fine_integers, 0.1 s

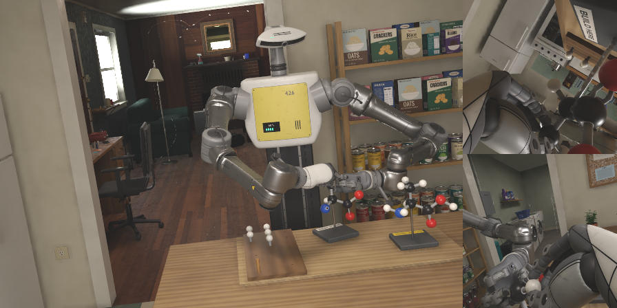R 532 155 207, -80 18 -58, 0 95 30, 10, tips 16 37 134, 26 65 136, 6 61 135, -11 47 60. L 471 180 179, 76 -56 32, 52 83 21, 15, tips 16 -36 134, 26 -66 136, 7 -68 135, -11 -43 71. Base. Camera 2174 164 648, -97 -18 -19, -16 98 -12
53247,15468,20737,1679,-22014,-3374,1001,1630,3662,13363,2624,6490,13572,583,6077,13451,-1060,4671,6044,47094,18042,17910,5262,11406,-3563,1485,1613,-3587,13420,2605,-6609,13559,698,-6774,13522,-1090,-4338,7126,0,0,0

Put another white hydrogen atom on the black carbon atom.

52069,15730,20080,1772,-21958,-3317,59,1930,6660,12064,2249,4741,12944,588,4776,12749,-1058,4603,6079,48038,17848,18262,5202,11424,-3484,1288,1592,-3592,13476,2502,-6495,13556,705,-6391,13459,-1090,-4315,7180,-17,16,3
